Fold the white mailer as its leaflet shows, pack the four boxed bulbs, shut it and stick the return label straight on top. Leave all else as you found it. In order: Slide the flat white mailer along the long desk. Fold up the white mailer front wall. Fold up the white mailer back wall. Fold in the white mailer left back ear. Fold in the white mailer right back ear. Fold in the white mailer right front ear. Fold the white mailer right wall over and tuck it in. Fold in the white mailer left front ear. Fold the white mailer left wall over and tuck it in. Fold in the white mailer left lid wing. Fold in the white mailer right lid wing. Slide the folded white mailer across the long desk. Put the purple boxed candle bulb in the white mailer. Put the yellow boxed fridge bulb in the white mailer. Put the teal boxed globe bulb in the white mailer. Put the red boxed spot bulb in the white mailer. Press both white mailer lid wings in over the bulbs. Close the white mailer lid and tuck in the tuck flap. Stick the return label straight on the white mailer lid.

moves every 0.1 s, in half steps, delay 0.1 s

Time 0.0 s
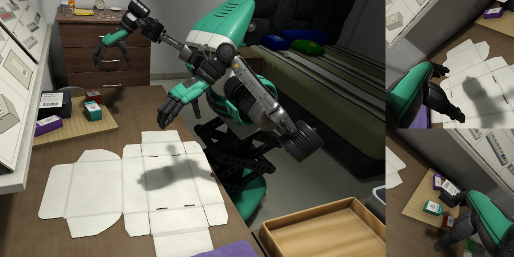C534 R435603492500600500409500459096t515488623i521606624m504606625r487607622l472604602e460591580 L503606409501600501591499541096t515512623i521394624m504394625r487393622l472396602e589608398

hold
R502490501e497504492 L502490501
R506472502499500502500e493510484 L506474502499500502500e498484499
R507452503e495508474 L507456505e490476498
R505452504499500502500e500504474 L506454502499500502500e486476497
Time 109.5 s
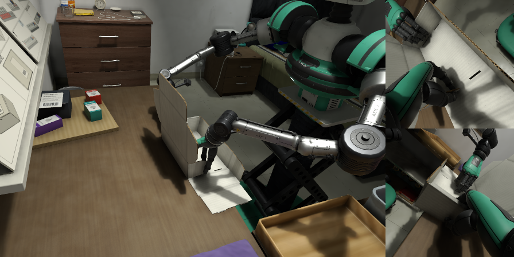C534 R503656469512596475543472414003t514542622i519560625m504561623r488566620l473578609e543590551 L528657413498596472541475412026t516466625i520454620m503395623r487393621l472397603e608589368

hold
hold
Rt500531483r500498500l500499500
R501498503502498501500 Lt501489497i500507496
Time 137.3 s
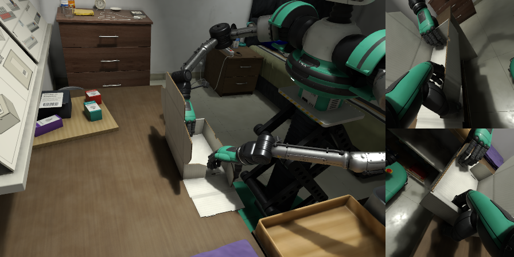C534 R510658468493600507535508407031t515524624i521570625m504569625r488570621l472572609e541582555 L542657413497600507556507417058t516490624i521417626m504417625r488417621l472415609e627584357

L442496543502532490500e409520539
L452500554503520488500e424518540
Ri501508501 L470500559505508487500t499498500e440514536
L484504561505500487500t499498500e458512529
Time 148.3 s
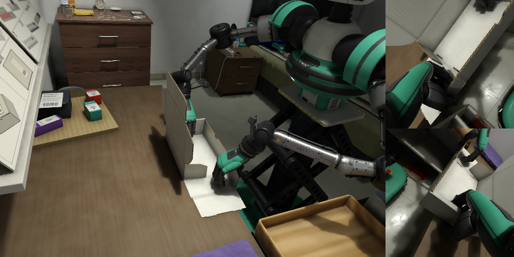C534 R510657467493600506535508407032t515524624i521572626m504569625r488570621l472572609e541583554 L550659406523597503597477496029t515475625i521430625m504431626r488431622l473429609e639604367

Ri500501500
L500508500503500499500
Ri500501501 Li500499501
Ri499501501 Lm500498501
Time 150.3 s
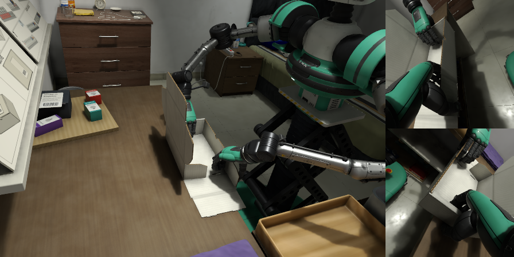C534 R510658467493600506535508407031t515524624i521570625m504569625r488570621l472572609e541583554 L550657411498600502555503416058t515490625i521417625m504417625r488417622l473415609e639597362

L480500501500558500500
L470500505502550501500
Ri498499501 L459498512503536499500
L446496522503508497500
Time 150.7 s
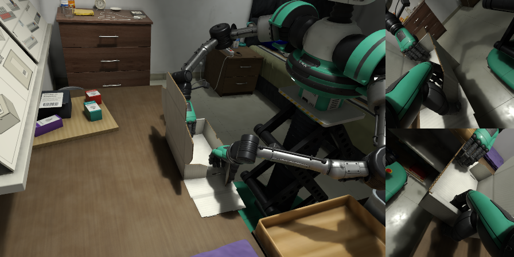C534 R510658467493600506535508407030t515524624i520568625m504569625r488570621l472572609e541583554 L542657413500600505521505402058t516491625i521417625m504417625r488417622l473415609e625600367

L440498532505484493500t499499499
Ri500503501 L449500542506476490500
L462500552506478490500t498497499
Ri501505501 L477502558505484487500t499495500
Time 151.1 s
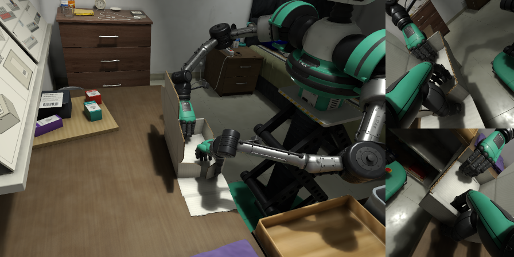C534 R510658467493600506535509407029t515524624i520566625m504569625r488570621l472572609e541583554 L534657421506599509535507406060t514492624i521417625m504417625r488417622l473415609e616603374

Ri501506501 L488502558505486487500
L501502552504486489500
Ri501506502 L512502546505486493500t501496500
Ri501507502 L516502541504486495500
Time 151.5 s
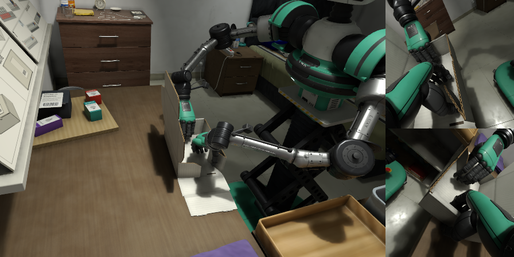C534 R509658467492600506535509407029t515524624i520567625m504569625r488570621l472572609e541583554 L534657433513598514546507411056t513489624i521417625m504417625r488417622l473415609e613605377

L515500527504488495500t502497501
Ri501508501 L497488490505494504500t503498501
L479478455507498516500t504498501
L481474441509494521500t503500500e530488473
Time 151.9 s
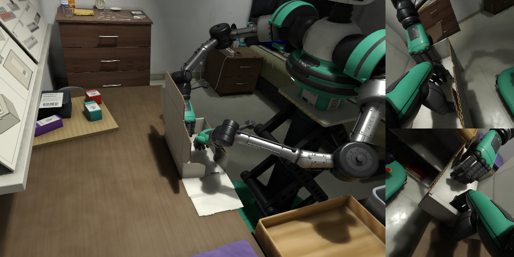C534 R509658467492600506535509407030t515524624i521568625m504569625r488570621l472572609e541583554 L533655432509598518549511414054t515486625i521417625m504417625r488417622l473415609e617606375

Ri501508502 L492476439513488522500t502501500
L503472439514478523500t500502500
L515472441514468523500t499502500
Ri500509502 L525470448513456527500
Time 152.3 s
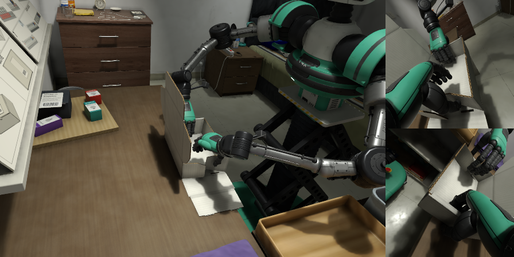C534 R509658467493600506535509407030t515524624i521568625m504569625r488570621l472572609e541583554 L534648417485595527561531427056t516488625i521417625m504417625r488417622l473415609e631604368

L533472455511448526500
L539482462507446520500
Ri500510502 L541494467504446517500
L538502474506450513500e586484506
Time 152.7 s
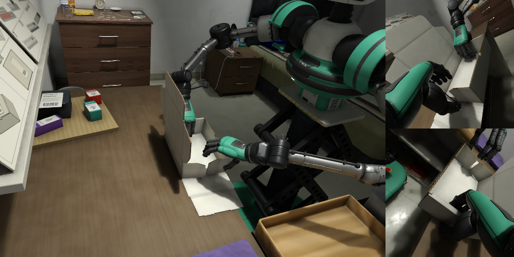C534 R509658467492600506535509407030t515524624i521568625m504569625r488570621l472572609e541583554 L540644409463590521577543453056t515489625i521417625m504417625r488417622l473415609e654596362

L539506479506456511500e588528544
Ri500510501 L538512476503454510500e595560581
Ri500511501 L543518468503446510500e604584632
L545520462503444508500e598584670
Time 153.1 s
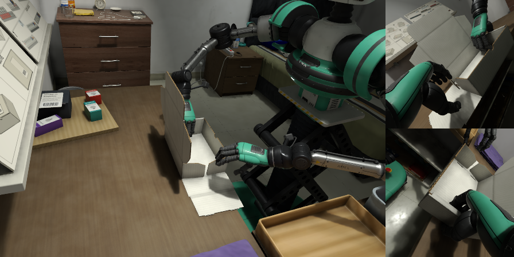C534 R509658467493600506535509407030t515524624i521569625m504569625r488570621l472572609e541583554 L548645404450586509584551483056t515489625i521417625m504417625r488417622l473415609e674606379

L533516470499460502500e559552627
L512508486e520518553
L500506494498496499500
hold
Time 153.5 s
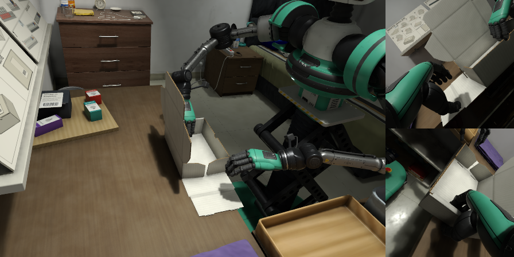C534 R509658467492600506535509407030t515524624i521569625m504569625r488570621l472572609e541583554 L553647400448585500585552498056t515489625i521417625m504417625r488417622l473415609e682613395

Ri501511502
hold
hold
L516528472501480509500
L530558445499462519500
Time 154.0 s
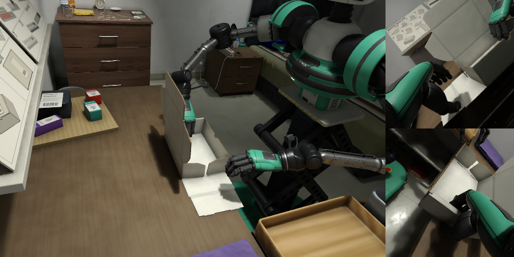C534 R509658467492600506535509407030t515524624i521569625m504569625r488570621l472572609e541582554 L553648399447585499585553499057t515489625i521417625m504417625r488417622l473415609e684614400

L523576442497468523500
Ri500512501 L499574450496486520500
Ri500512501 L467548459497496512500
L450512469
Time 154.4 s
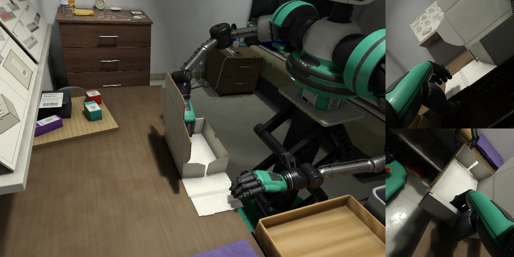C534 R509658468492600506535509407031t515524624i521570625m504569625r488570621l472572609e541583554 L556662388436576488575565513057t515489625i521417625m504417625r488417622l473415609e681619409

L462464483506496502500
Ri500512502 L483426493512496503500
L490410509516494502500
Ri500512502 L487410523520490504500
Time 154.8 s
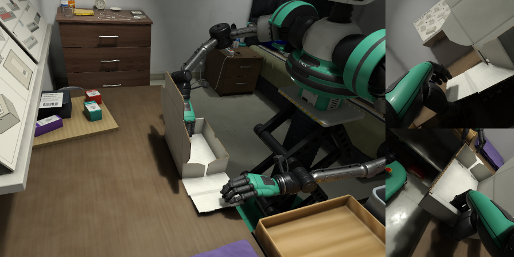C534 R509658467492600507535509407031t515524624i521570625m504569625r488570621l472572609e541583554 L549652385434575490573566519057t515490625i521417625m504417625r488417622l473415609e679620409

L481414536519490506500
L476420549516492502500
L470436564513492499500e460522572
L465456572509494493500e454520555
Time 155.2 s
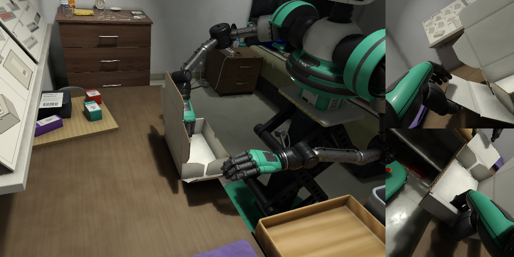C534 R509658467492599507535509407031t515524624i521570625m504569625r488570621l472572609e541582554 L544635394433575496570564532058t515490625i521417625m504417625r488417622l473415609e673625424

Ri501512502 L457494569504498478500e444522516
L453528559498506462500t501499499e434522467
L456556540492520456500e435514414
L463558522486536460500e441502388
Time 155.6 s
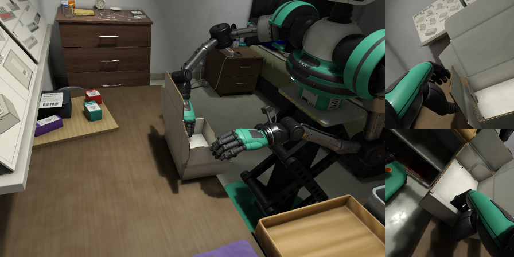C534 R509657468492599506535509407031t515524624i521570626m504569625r488570621l472572609e541582554 L536636408449586497581549531057t514489624i521417625m504417625r488417622l473415609e660629418

L473542513487550473500t502500500e457486375
L480522512491558486500t500501501e468470369
L484514513493562491500i502500501e469458378
L483508515494566493500e464454397
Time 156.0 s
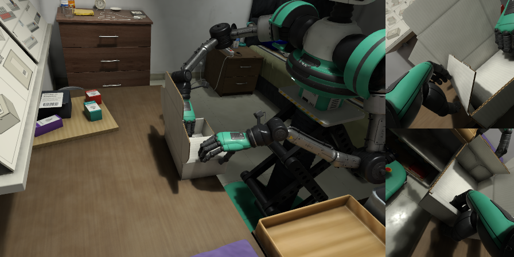C534 R509658467492599507535509407030t515524624i521569626m504569625r488570621l472572609e541583554 L532643411465593504593536495057t515489624i519417625m504417625r488417622l473415609e651623392

L482506512497566497500e457450409
L483506506498564499500i502502500e450452426
L484506502500562500500e445462450
L483504500503562499500e437474475
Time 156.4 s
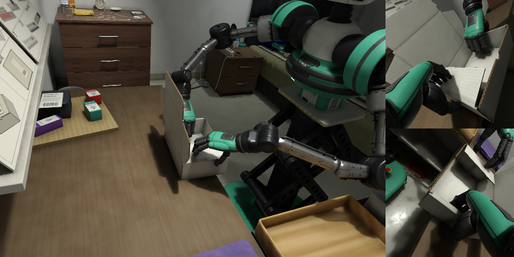C534 R509657467492600506535509407031t515524624i521570626m504569625r488570621l472572609e541583554 L529644414471595516581533451058t515490625i521417626m504417625r488417622l473415609e641614377

Ri500513501 L485504500503564499500e427486494
L484504502502564501500i499500500
L485506500500564500500
L487504499500558500500
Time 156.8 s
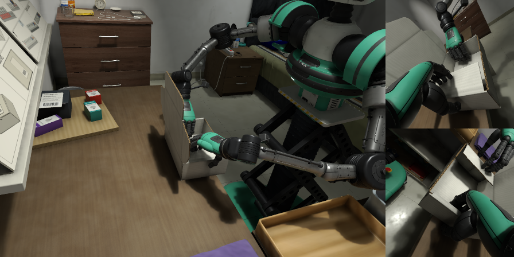C534 R509658467492600506535509407031t515524624i521570625m504569625r488570621l472572609e541583554 L526645414482594529550534420057t515490625i522418625m504417625r488417622l473415609e624611377

L492502499500536500500
Lm501501501
L500504500499502497500
Ri501512501
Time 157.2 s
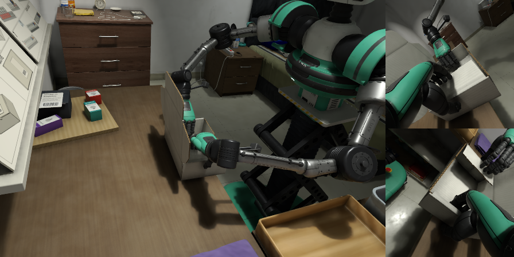C534 R509658467492600506535509407031t515524624i521570625m504569625r488570621l472572609e541583554 L525645414488594532531534411058t515490625i521418625m504417625r488417622l473415609e617609379

L498502499
hold
L498502499498500499500t500498500i500503500m500503500r500503500l500502500
L498506499484500496500t500492500i500508500m500509500r500508500l500507500
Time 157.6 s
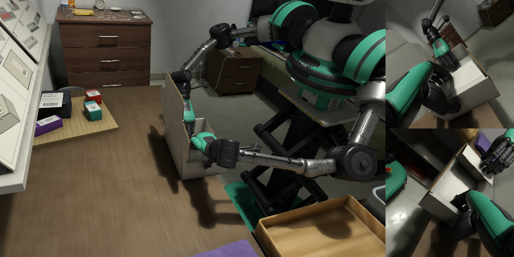C534 R509658467492600506535509407031t515524624i521570625m504569625r488570621l472572609e541583554 L526645414489594532531534411057t515490625i521418625m505417626r488417622l473415609e617609379

L496512500471500491500t500489500i500512500m500513500r500512500l500511500
L495516502467500487500t500493500i500512500m500513500r500512500l500510500
Ri500512502 L497520503467500487500t500503500i500513500m500514499r500512500l500510500
L500522500471500491500t500499500i500500499m500501499r500504500l500505500
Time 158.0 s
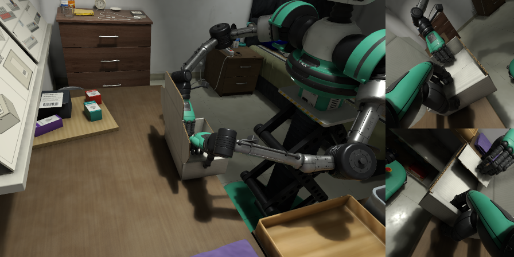C534 R509658467492599507535509407031t515524624i521570625m504569625r488570621l472572609e541583554 L525647414496599513532513406039t515483625i521430626m504427627r488430622l473427610e613606378

Ri500511502 L500522496479500494500t500493499i500499499m500500498
L501522492i500498499
Ri501511502 L501524492t500491499i500503500m500503500r500502500l500503500
L501526492t500495499i500504500r500502499
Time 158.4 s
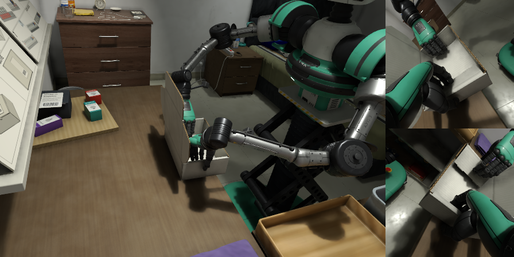C534 R509658467492600506535509407031t515524624i521570625m504569625r488570621l472572609e541583554 L526651413500600500532500405033t515478624i521431625m504428625r488432622l473430610e612605378

L501524492t500496499m500503500l500503500
L501520492t500496500i500504500m500503500r500501500l500503500
L501518492t500496500i500504500
L501516492t500496500i500504500m500503500l500503500
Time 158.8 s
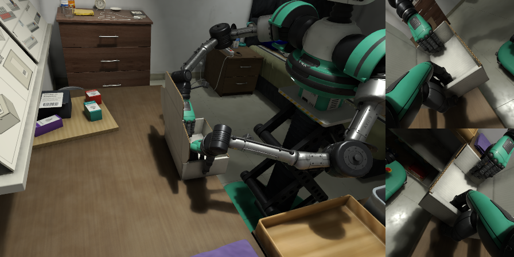C534 R509657467492600506535509407031t515524624i521570626m504569625r488570621l472572609e541583554 L526656412500600500532500405025t515473624i521434625m504433625r488434621l472435610e612606379

L501514492t500495499i500506499m500504499r500501500l500503500
L501514492t500494498i499507498
L502516490t501494498i499508498m500504499r500502499
hold
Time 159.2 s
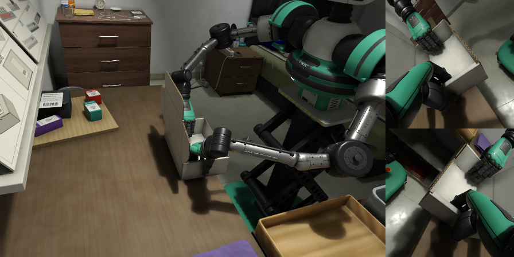C534 R509657468492600506535508407031t515524624i521571626m504569625r488570621l472572609e541583554 L526657412499600501532501405022t515471623i521434625m504434625r488434621l472438610e613606379

Ri500510501
Lr500501500
hold
Lt501490498i500510498m500505499
Ri501509501 L501512492504498500500t501488497i500511497m500506499r500502500
L501510492510498502500t501487497i500512497
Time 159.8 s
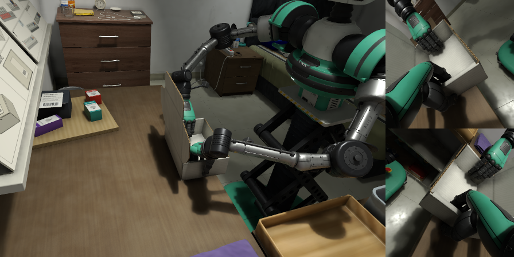C534 R509657468492600506535508407031t515524624i521571626m504569625r488570621l472572609e541583554 L526657412499600502532503405021t515470623i521434625m504434625r488434621l472438610e613607379

L501508492514500503500t501486496r500503499
L501506492516500504500t501485495i499513496m500506498r500504499
L501504492516500504500t502485495m500507498l500502499
L501504492516498504500t502483495i499515496m500509498l500503499
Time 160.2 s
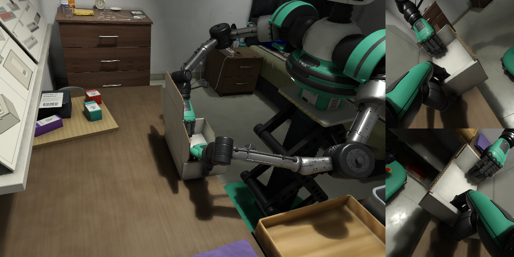C534 R509658467492600506535508407031t515524624i521570625m504569625r488570621l472572609e541583554 L527657411495599513531514406019t515469623i521434625m504434625r487435622l472437610e615608379

L499502491517498505500t502483494i499516495m500509497
L499502491517498507500t502482494r501505499
L500502489517498507500t502481494i500516495
L500500489515498506500t502480494i500516495m500509497r501504499l501504499
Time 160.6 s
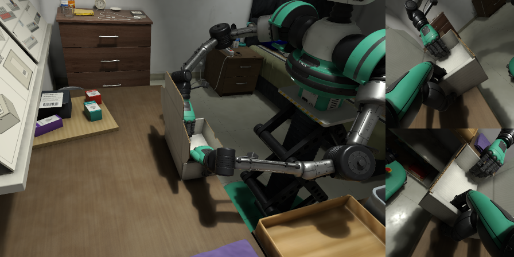C534 R509658467492600506535509407031t515524624i521570625m504569625r488570621l472572609e541583554 L527657410492597524531526409013t515466622i521438625m504437625r488437621l472437609e617609380

L499500493511498504500t503480493i500516495r500505499
Lt502480493i499516494m501509497l501505499
Lt502481492i499513495
Lt502479492i499514495m500506498r500502500
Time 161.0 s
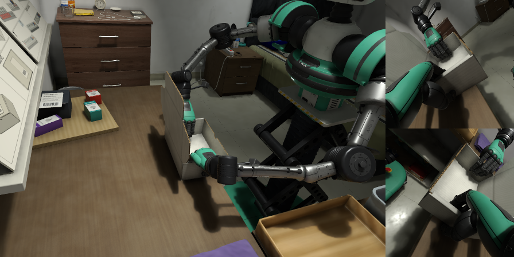C534 R509658467492600506535509407031t515524624i521570625m504569625r488570621l472572609e541583554 L527657410490595529531530410004t515462622i521444624m504442624r488441621l473438609e617610380

Lt503477491i499515495m500507498l500505499
Lt503476489i498515494r500503499
L499498502t503475488i498516493m501508497r500503499l501505499
L499500504500500500500t503473487r500503499l501505499
hold
Lt504472486i499517492m500508496r501503499l501505499
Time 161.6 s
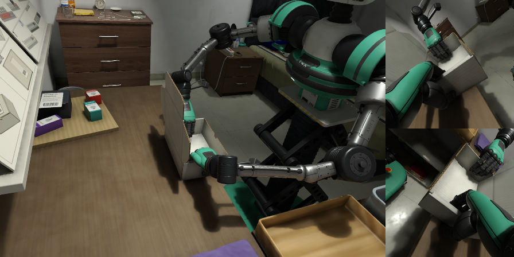C534 R509658467492600506535509407031t515524624i521570625m504569625r488570621l472572609e541583554 L527657410490595528530530410004t515463622i521444625m505443624r487442621l472440609e617610380

Lt504471485i499518492
Lt504470485m500509496r501504499
R501492503t500494500i500517500m500507500r500507500l500507500 L497500503496498499500
R501448503t500488500i500524499m500512500r500512500l501509500 L499500504485498494500t503469484r500503499l500505499
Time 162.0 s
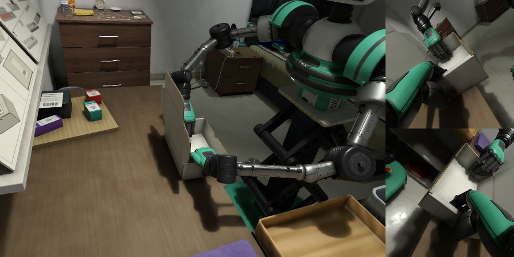C534 R510656468493599507535509407041t515521624i521581626m504573625r488574621l472576609e541582555 L527657410491596525531527409003t517463623i527445625m504444624r488443621l474441609e617610380

R502408494500504500500t500488500i500516498m500512500r500512500l500512500 L499502502476500490500
R512396487497510501500i500500499e496458520 L502502501473500491500i493518491r500503499
R528422468495522502500i500493500e498466516 L502502501473500491500
R550462440490540504500i500492501 L500504500471500491500
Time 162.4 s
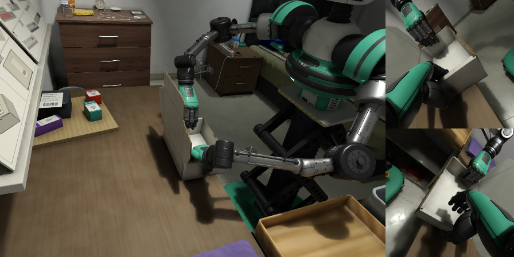C534 R514637462492600505522507403058t514511624i521586625m504583625r488583621l472586609e540575559 L527657410498600505532506405003t518464623i527446624m505445624r488444620l474444609e615607378

R565490423485552505500 L499504502478500491500
R569496418483556506500 Lt502467483i492518491m500507496l500501500
R572496417483556506500 L501504498498500499500
R575496416480556507500
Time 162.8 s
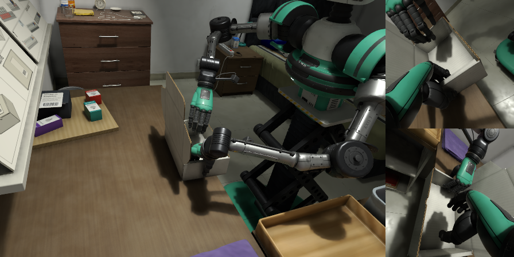C534 R527637447489599498487497401057t515511624i521583625m504583625r488583621l472586609e540578555 L527657410501600498532498405003t517464623i526446624m504445623r488444620l473445609e613606378

R574496413480556507500
R571496414480556507500
R558502424483548506500
R543516442489532506500 L501504498
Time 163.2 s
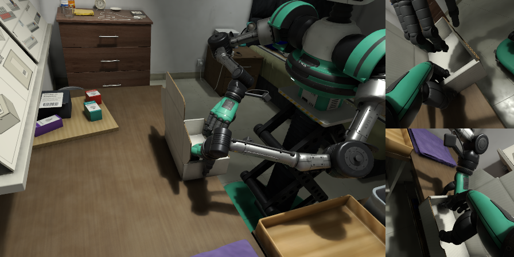C534 R541636429482598490450482415057t515511624i521583625m504583625r488583621l472586609e541594538 L527657410501600498532498405003t517464623i526446624m504445623r488444620l473445609e613606378

R525522465494518504500 Li494519490r500502499l501501500
R510514487
hold
Li500517492
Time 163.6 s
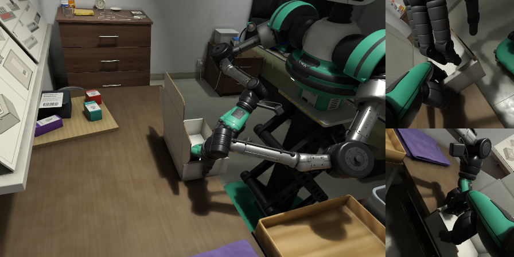C534 R544639424479597489444479420057t515511624i521583625m504583625r488583621l472586609e544598532 L527657410501600498532498405003t515463623i518445624m504445623r488444620l474445609e613606378

Li502516493
hold
hold
R498500499 Lt503468483i497518491
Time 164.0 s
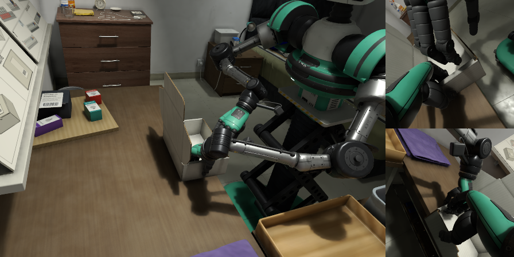C534 R544639424479597489444479420057t515511624i521583625m504583625r488583621l472586609e544598532 L527657409501600498532498405003t517463623i524445624m504445623r488444620l474445609e613606378

hold
hold
hold
hold
R499512497500496500500 Lt502475488i499514494m500506497l499500500
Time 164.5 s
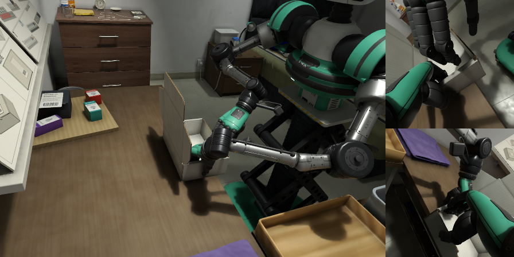C534 R544639424479597489444479420057t515511624i521583625m504583625r488583621l472586609e544598532 L527657409501600498532498405003t516463623i521445624m504445623r488444620l474445609e613606378

R498524495500494500500e499498502 Lt501481492i499511496m500504498r500501500
R497528497 Lt500485495i499508497m500503499r501500500
R497524501 Lt500488496i500507498
R500528506 Lt500490497i500506498m501502499
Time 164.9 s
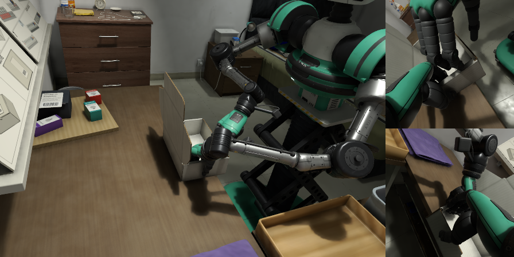C534 R543642423479597487447478418057t515511624i521583625m504583625r488583621l472586609e544598533 L527657409501600498532498405004t515464623i520444625m504444624r488444621l473445609e613606378

R498536506 Lt500491497i500505498r499499500
R496534505
Lt501489497i500507498m500504499
R494532504i500496501
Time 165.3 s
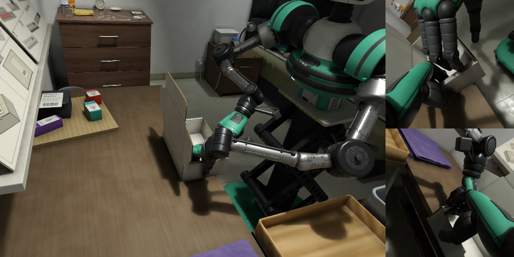C534 R544643424478596484448474419058t515511624i521586624m504583625r488583621l472586609e545599534 L527657409500600498532498405005t515465623i521445625m504444624r488443621l473445609e613606378

Lt502490497i500506498
Ri501495501
Ri501494502
Ri501493502 Lt501492498i500504499m500503499
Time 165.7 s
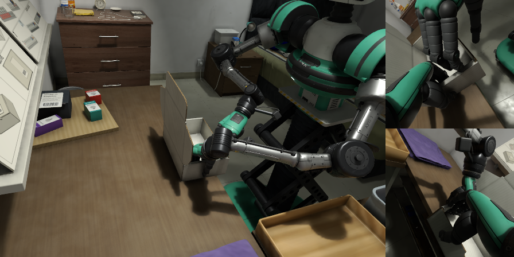C534 R544643423477596484448474419058t515511624i521586625m504583625r488583621l472586609e545600534 L527657410500600498532498405005t515465624i521445625m504445624r488443621l473445609e613606378

Lt500497500i500501500m500501500
Ri501492501 Lt500501500i500499500m500499500l500499500
Lt500501500i500499500m500498500r500498500l500498500
Ri500491500 Lt500501500i500498500m500498500r500497500l500497500
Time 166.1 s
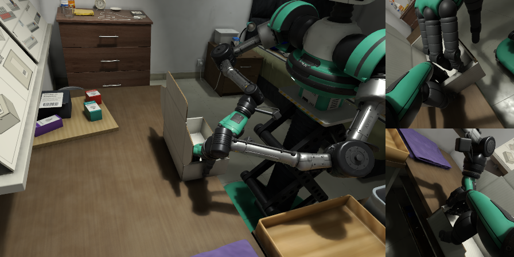C534 R544643423477596483448474419058t515511624i521586626m504583625r488583621l472586609e545600534 L527657410501600498532498405008t515467624i521444625m504444624r488443621l473444609e613606378

Ri500491500 Lt500502500i500497500m500497500r500496500l500497500
Ri500490500 Lt500506500i500492500m500493500r500494500l500493500
Lt500511500i500487500m500487501r500489501l499487501
Lt500515500i500483500m500484501r500485501l498482501
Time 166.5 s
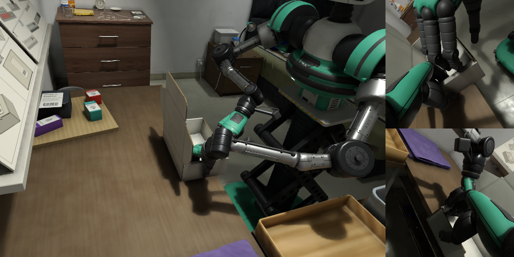C534 R544643423477596483448474419058t515511624i521584625m504583625r488583621l472586609e545600534 L527657410501600498532498405022t514473624i521436625m504436624r488435621l473436609e613606378

Ri501490500 Lt500517500i500482500m500483501r500486501l498479500
Li500487500m500487500r500487500l500485499
Lm500492500l501492499
hold
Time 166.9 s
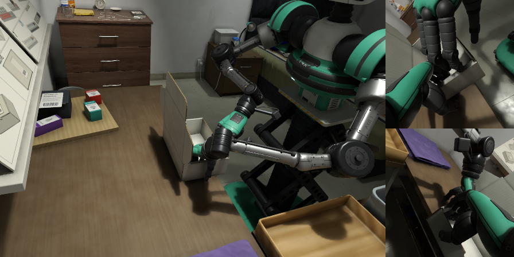C534 R543643423477596483448474419057t515511624i521584625m504583625r488583621l472586609e545600534 L527657410501600498532498405056t514489624i521418625m504418625r488418622l472415609e613606378

Ri501490500
hold
hold
Ri500489500
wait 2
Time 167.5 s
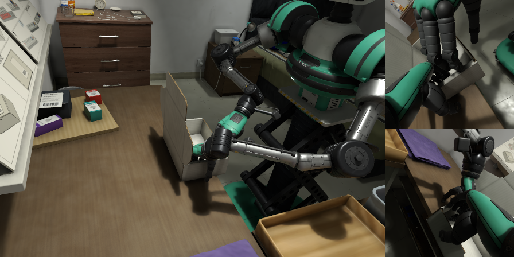C534 R543643423477596483447474419057t515511624i521584625m504583625r488583621l472586609e545600534 L527657410501600498532498405057t514490624i521417625m504417625r488417621l472415609e613606378

hold
R496528505i501489501
R497504503
R494480504513498494500
R475472525514484491500i500490500
